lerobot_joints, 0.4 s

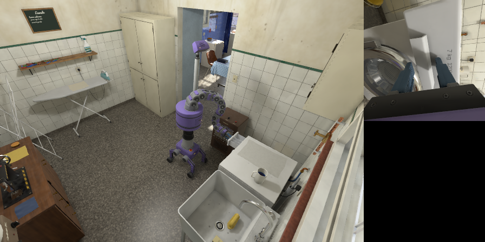R joints -56 35 10 25 39 -30 109, 534 178 758, 96 -8 -26, 26 -2 97, 47. Torso joints 191. Base. Camera 1039 -1360 2241, -50 59 -63, 76 65 1
{"j1.pos": -56.4, "j2.pos": 34.6, "j3.pos": 9.9, "j4.pos": 25.2, "j5.pos": 38.8, "j6.pos": -30.2, "j7.pos": 109.1, "grip.pos": 51, "t1.pos": 191.1, "forward.pos": 0.0, "left.pos": 0.0, "turn_left.pos": 0.0}

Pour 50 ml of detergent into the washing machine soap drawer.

{"j1.pos": -58.9, "j2.pos": 31.7, "j3.pos": 10.5, "j4.pos": 27.9, "j5.pos": 42.6, "j6.pos": -29.8, "j7.pos": 113.1, "grip.pos": 51, "t1.pos": 191.1, "forward.pos": 0.0, "left.pos": -0.1, "turn_left.pos": 0.0}
